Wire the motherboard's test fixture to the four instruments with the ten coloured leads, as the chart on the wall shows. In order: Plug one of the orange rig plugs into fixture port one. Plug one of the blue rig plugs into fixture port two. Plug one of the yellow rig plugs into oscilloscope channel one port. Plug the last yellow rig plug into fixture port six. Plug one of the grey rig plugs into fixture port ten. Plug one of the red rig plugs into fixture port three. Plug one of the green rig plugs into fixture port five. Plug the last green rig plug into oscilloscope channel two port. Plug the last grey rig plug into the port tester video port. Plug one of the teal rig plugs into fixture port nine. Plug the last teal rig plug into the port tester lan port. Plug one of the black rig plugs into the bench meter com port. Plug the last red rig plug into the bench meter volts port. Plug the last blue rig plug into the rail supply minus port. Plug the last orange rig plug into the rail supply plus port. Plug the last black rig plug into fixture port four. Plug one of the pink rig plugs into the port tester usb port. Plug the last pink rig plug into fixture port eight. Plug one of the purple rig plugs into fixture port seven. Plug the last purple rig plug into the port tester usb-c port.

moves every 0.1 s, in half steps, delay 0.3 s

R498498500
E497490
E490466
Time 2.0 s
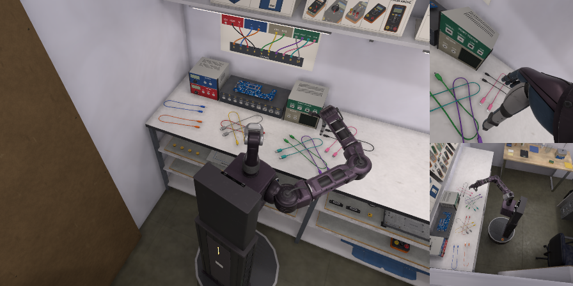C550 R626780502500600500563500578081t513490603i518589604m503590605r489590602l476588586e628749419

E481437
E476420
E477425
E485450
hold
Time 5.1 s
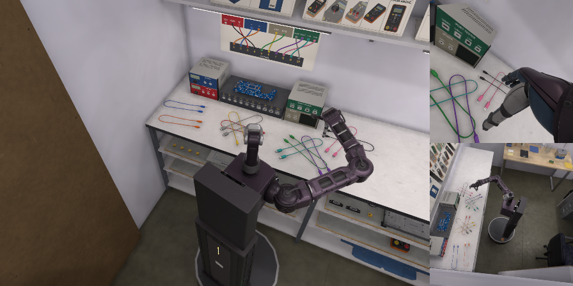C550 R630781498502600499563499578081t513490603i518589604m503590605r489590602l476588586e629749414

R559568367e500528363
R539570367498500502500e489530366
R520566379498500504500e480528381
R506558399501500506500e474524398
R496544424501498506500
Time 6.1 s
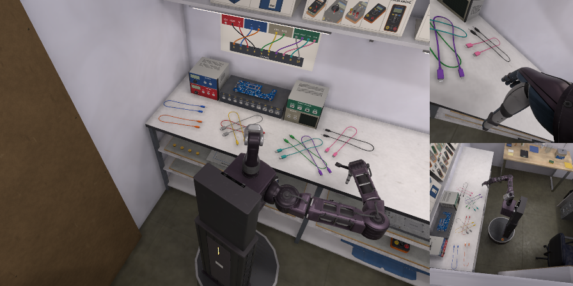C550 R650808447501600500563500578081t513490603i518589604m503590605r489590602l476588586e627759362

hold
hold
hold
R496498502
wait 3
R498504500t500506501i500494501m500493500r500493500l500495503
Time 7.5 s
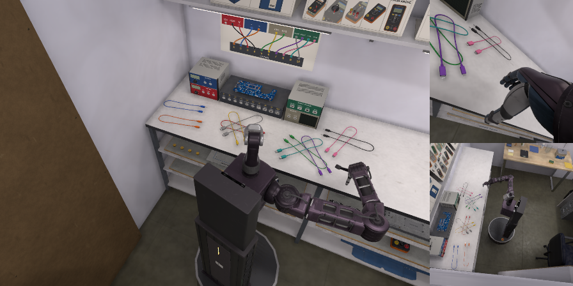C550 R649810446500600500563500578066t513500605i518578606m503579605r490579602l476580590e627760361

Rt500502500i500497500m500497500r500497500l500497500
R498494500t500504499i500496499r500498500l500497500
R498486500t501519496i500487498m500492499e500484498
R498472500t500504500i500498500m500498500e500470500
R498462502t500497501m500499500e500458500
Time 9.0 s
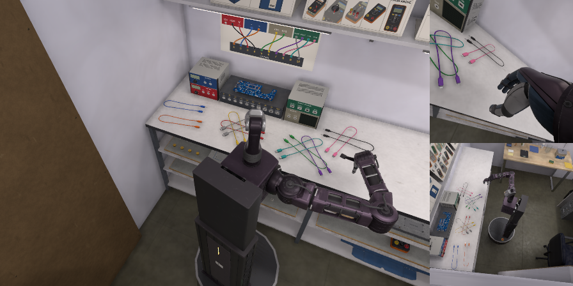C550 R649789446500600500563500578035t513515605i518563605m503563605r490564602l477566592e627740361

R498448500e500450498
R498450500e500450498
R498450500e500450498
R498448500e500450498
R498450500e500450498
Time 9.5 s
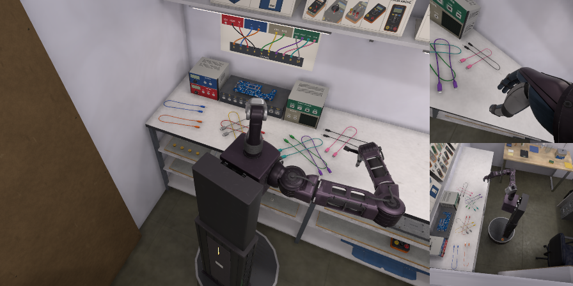C550 R649778447500600500563500578035t513515605i518563605m503563605r490564602l477566592e627728361

R496450500e500450498
R496454502e500450498
R498460502e500452500
R498472500e500464500
R498486500
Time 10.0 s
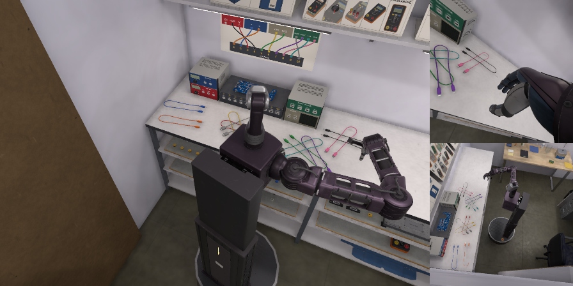C550 R649764446500600500563500578035t513515605i518563605m503563605r490564602l477566592e627716361

hold
hold
hold
hold
B500500501
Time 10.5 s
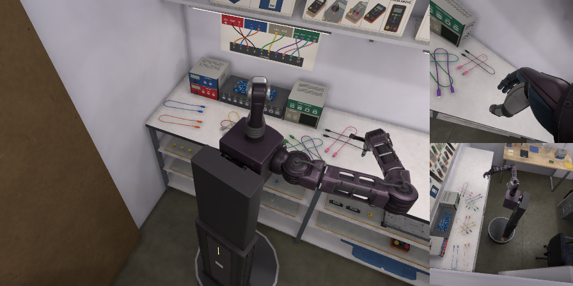C550 R649759446500600500563500578035t513515605i518563605m503563605r490564602l477566592e627708361

B501503505
B502507513
B502511521
B503515529
B504520537
B505523544
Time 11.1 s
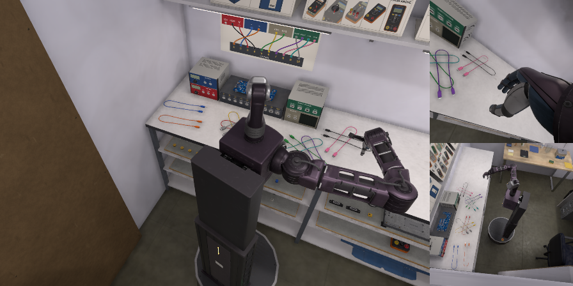C550 R648759449500600500562500579035t513515605i518563605m503563605r490564602l477566592e627708365

B505527551
B505530558
B506534564
B506536568
B506539573
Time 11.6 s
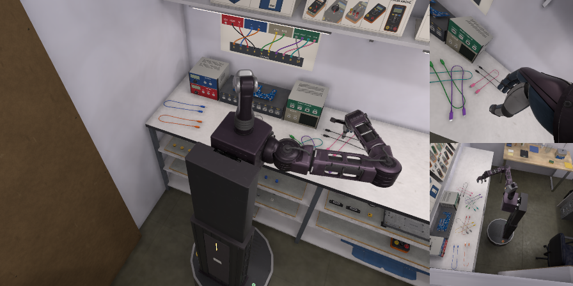C550 R633759477500600500550500587035t513515605i518563605m503563605r490564602l477566592e624708389

B506541578
B507542580
B507544583
B507545584
B507545585
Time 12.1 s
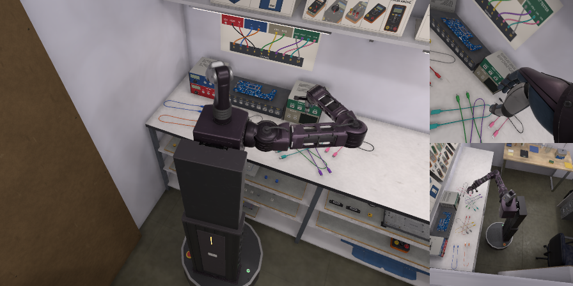C550 R596759519500600500526500597035t513515605i518563605m503563605r490564602l477566592e610708432

B507545586
B507544583
B507543582
B507542580
B506540576
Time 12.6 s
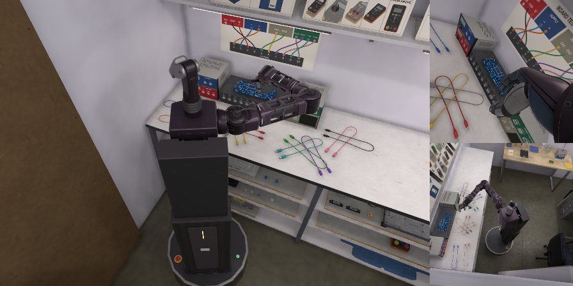C550 R539759555500600499495501600035t513515605i518563605m503563605r490564602l477566592e579708477

B506539573
B506535567
B506533563
R501498497 B505529556
B505526550
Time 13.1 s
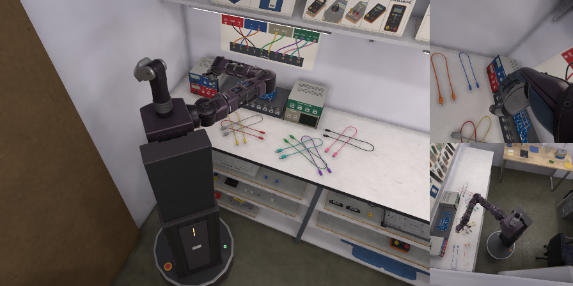C550 R479759572500600499466501594035t513515605i518563605m503563605r490564602l477566592e540708508

B504522543
B504519535
B503514527
B502510519
B501506511
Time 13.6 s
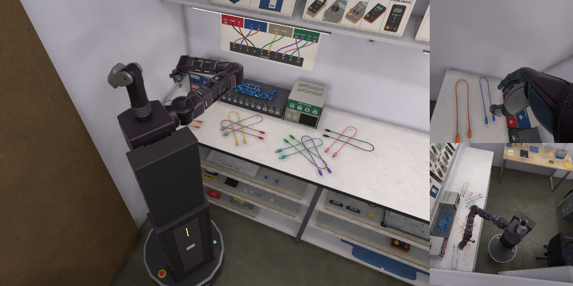C550 R435759572500600500448501585035t513515605i518563605m503563605r490564602l477566592e508708522

hold
hold
hold
hold
hold
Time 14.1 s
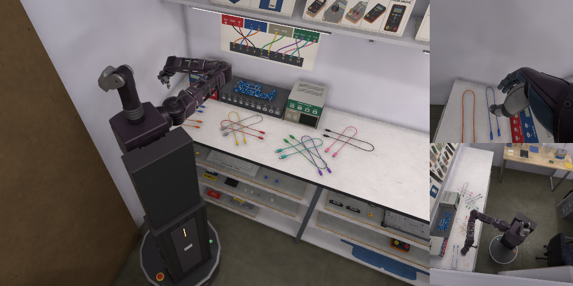C550 R422759571500600500443500582035t513515605i518563605m503563605r490564602l477566592e497709525

hold
E491500
E471500
E443500
E414500
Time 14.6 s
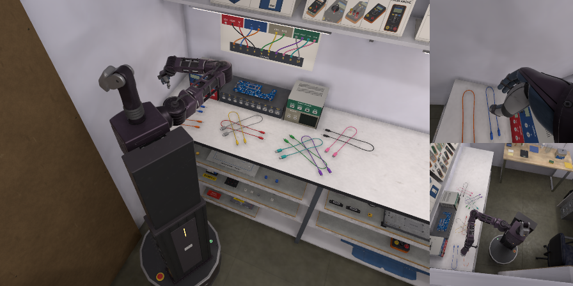C550 R422759571500600500443500582035t513515605i518563605m503563605r490564602l477566592e498708525

E386500
E363500
E345500
E333500
E328500
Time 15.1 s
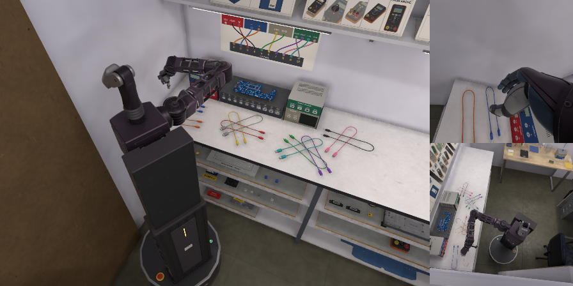C550 R422759571500600500443500582035t513515605i518563605m503563605r490564602l477566592e498708525

E331500
E341500
E358500
E381500
E409500
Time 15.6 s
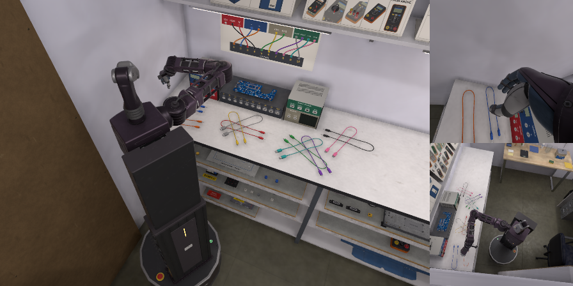C550 R422759571500600500443500582035t513515605i518563605m503563605r490564602l477566592e498708525

E440500
hold
hold
hold
hold
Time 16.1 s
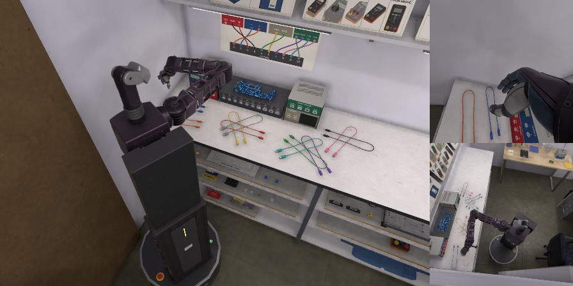C550 R422759571500600500443500582035t513515605i518563605m503563605r490564602l477566592e498708525

hold
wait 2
R497510512500504500500t500504500i500498500m500499500r500497500l500497500
R495524529502508499500t501512498i500494499m500497499
R498546547503518498500t500505499i500497500m500499500
R507564555505528496500t500499500m500498500
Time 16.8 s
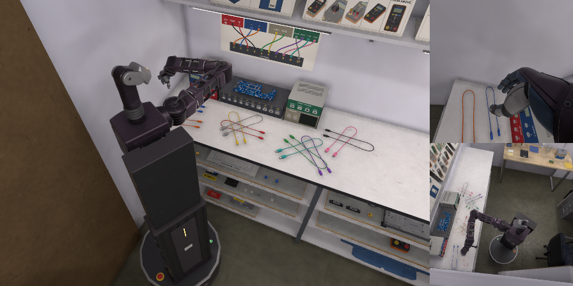C550 R422759571500600500443500582035t513515605i518563605m503563605r490564602l477566592e498708525

R524584557506538495500
R541594557509544495500i500501500
R559598550509546495500
R569596543508544494500
R580596534505540494500e483530508
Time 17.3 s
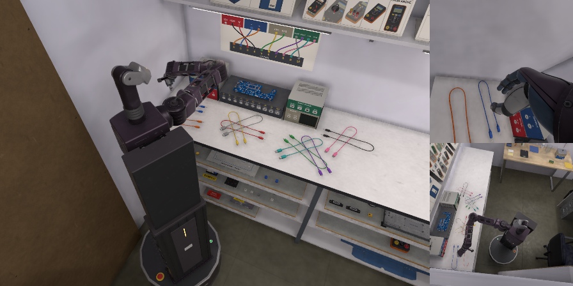C550 R425774583503600502462500592029t513519604i518560605m503561605r490561602l477563592e492711530

R585594528505538494500e488530504
R590590521505536494500e491530502
R594588513505536494500e491534502
R595586508505534494500
R594586503504530495500
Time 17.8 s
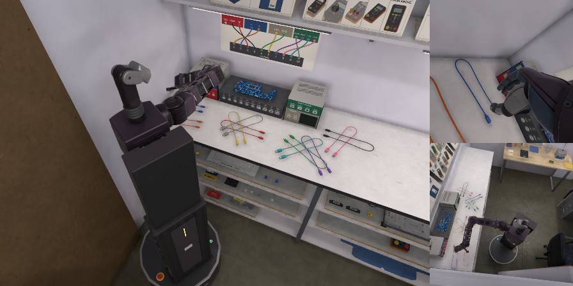C550 R444797593509600504495496600029t513519604i518561605m503560605r490561602l477563592e487718532

R578578500502524496500
R562568498502518496500
R539552498
R520540497
R506522498
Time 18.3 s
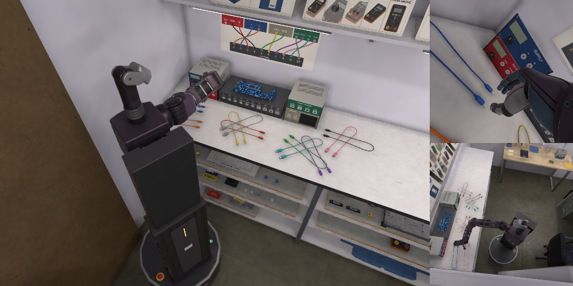C550 R465818595514599503520494598029t513519604i518561605m503560605r490561602l477563592e485727532

hold
hold
hold
R487508503500502500500t500505500i500495500m500496500r500495500l500495500
R474518505500504500500
R468528507500504500500i500495500m500495500r500495500l500495500
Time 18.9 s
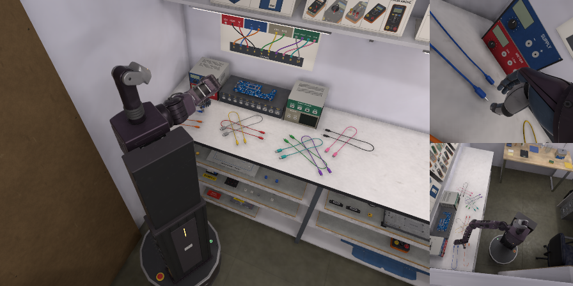C550 R469825594515599504522493597029t513519604i518561605m503560605r490561602l477563592e482732532

R474532505500504500500t500504500i500495500m500495500r500494500l500495500
R481530502t500504500i500495500m500496500r500495500l500495500
R490524500i500495500m500495500r500494500l500495500
R496514498t500504500i500495500m500495500r500494500l500495500
R499510498t500504500i500495500m500495500r500494500l500495500
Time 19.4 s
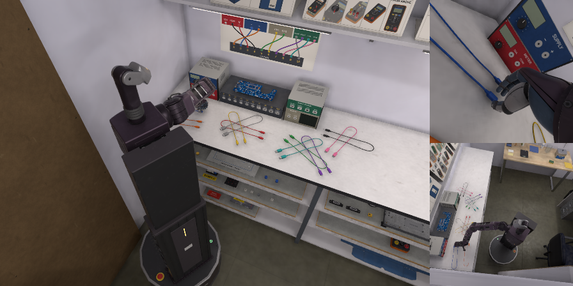C550 R465830596515599503525493597019t513524604i518555605m503555605r490555602l477557592e476737534

Rt500502500i500497500m500495500r500494500l500495500
Rt501504499i500497499m500499500l500495500
Rt502514495i499492497m500498498
Rt504523491i499488495m500495497
Rt504525490i499487495m500494497
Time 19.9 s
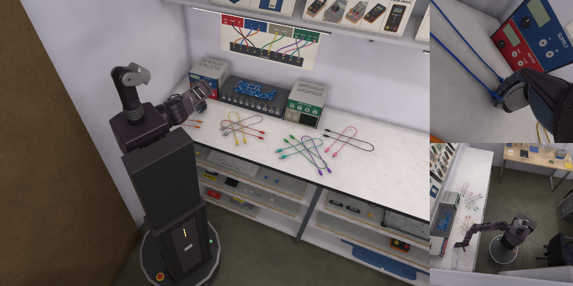C550 R463833596515599503525493597009t512527605i518549606m503549606r490545603l477548592e473740534

Rm500493497r500499500l500499500
Ri500486494m501493497
Rt505524490l500499500
hold
R502496499e501492504
R502476496
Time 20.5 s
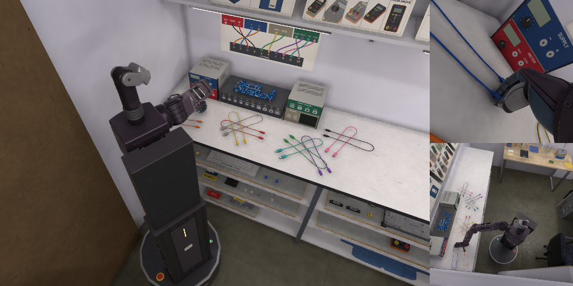C550 R463833596515599503525493597007t511529604i517548605m503549605r490543603l477545592e473740534

R509452488502510499500
R520430470501528502500
R532434450504550505500t504521491i497488495
R543456434503572508500t504524489i497487494m500492496
R549486426503586508500e519490492
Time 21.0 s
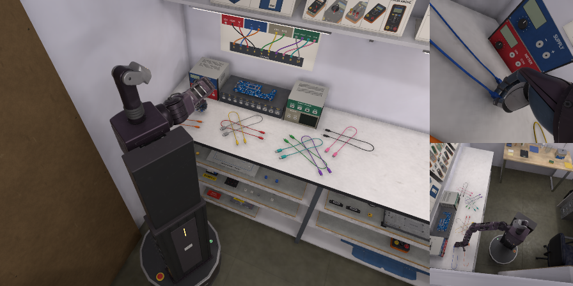C550 R464829596515599503527493596007t512529604i520548605m504549605r490543602l477545592e476736534

R551512425505592506500t504523490i499486494e505504496
R546534432505586504500i499485494
R537552443504572502500
R525556460504550502500
R513552477
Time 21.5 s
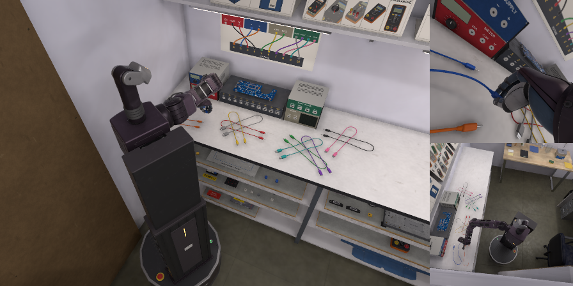C550 R474821581510600499576493564007t512530604i518549605m504549605r490543602l477545592e484730532

R504536489500508500500
Rt503516494i499489496m500494498
Rr500498499
Rt503518493i499487495m500493497
Rt503521491i499486494
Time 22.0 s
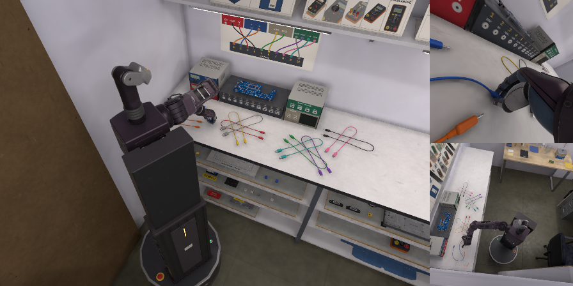C550 R479833572508600499594493533007t512530604i518549606m504549605r490543602l477545592e480738531

Rt504523490i499485494m500492497
R499498498
hold
Rt503523490
hold
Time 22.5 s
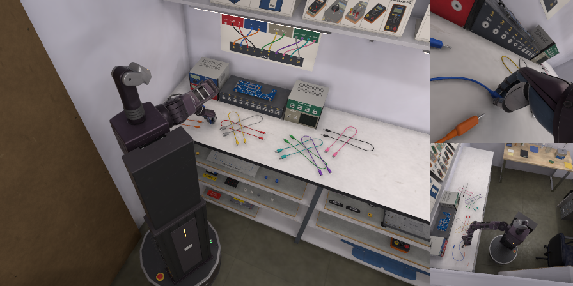C550 R479833572508600499594493532007t513530604i519548606m503549605r489542602l477545592e480738531

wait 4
Rt502517494i497489496m500494498
Rt501505499i499497499m500498499r500499500
Rt500499500i501501500m500501500r500501500l500501500
Rt500497500i501503500m500504500r500504500l500504500
Rt500495500i501506500m500506500r500507500l499507500
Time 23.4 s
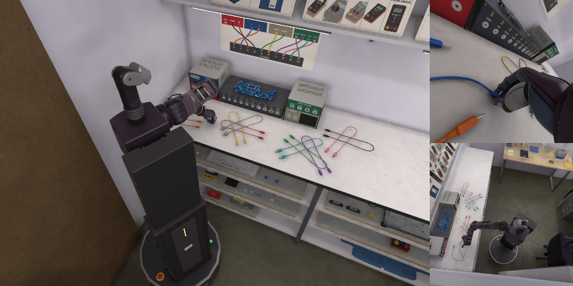C550 R479832572508600499594493532007t513529604i519549606m503549605r489542602l477545592e480738531

Rt500488499i500513499m500512499r500519500l500517500
Rt500487500i499510500m500509500r500516500l500514500
R499498498t500488500i498506500m500505500l501508500
Ri498501500l501504500
hold
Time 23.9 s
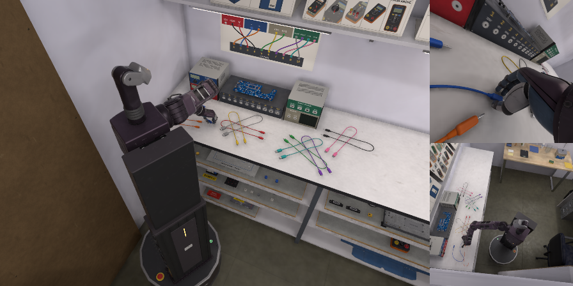C550 R479833572508600499594493532019t513524604i520555606m503556605r489550602l476553592e480738531

hold
Rt501500500
Rt500501500
Rt500502500
Rt500503500
R499498498t500504501
R499492496
R499474496t500503500
R499456498t500502500
R499438498
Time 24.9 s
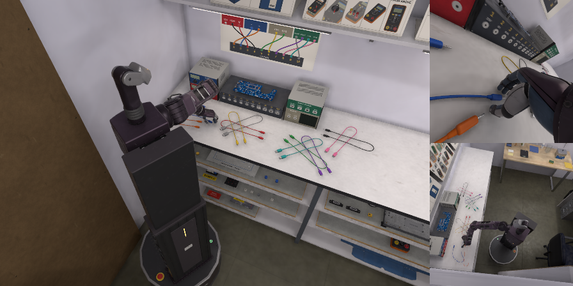C550 R479832572508600498594493532033t513516605i518561605m503561605r489561602l477563592e480738531

R499432498
R499434498
R499446498
R499468498
hold
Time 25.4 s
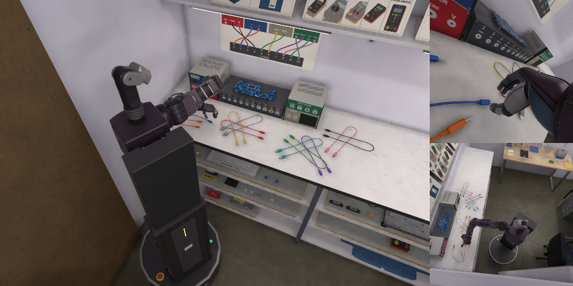C550 R479820572508600499594493533030t513518605i518561605m503561605r489561602l477563592e486731530

hold
hold
Re495494504
Re489484511
Re485480514
Re484478515
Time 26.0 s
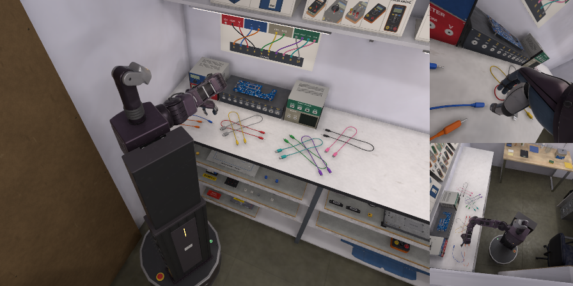C550 R479815572508600499594493532030t513518605i518561605m503561605r489561602l477563592e490728529

Re481478515
Re477478516
Re477478516
R492496499498498504500t500497500i500503500m500503500r500503500l500503500
R476490501494494512500
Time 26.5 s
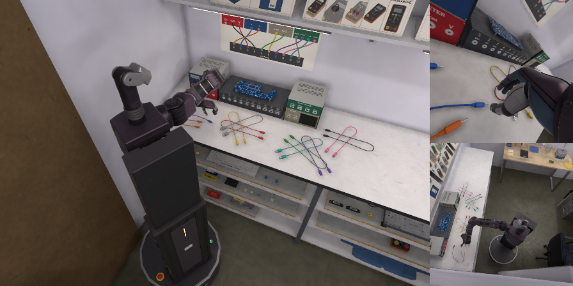C550 R479815572508600499594493532030t513518605i518561605m503561605r489561602l477563592e486723532

R465488504486486524500i500502500
R458488505475474537500
R457492503468460547500
R457492500467446556500
R460494498474434558500
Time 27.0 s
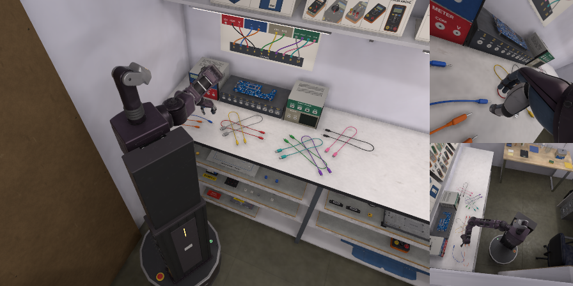C550 R475813573500600495593502536036t513516605i518564605m503564605r489564602l477566592e485719534

R462494494484424558500e533498477
R469494489499422554500
R475492484511420550500
R484494479523420543500
R489494476534424537500
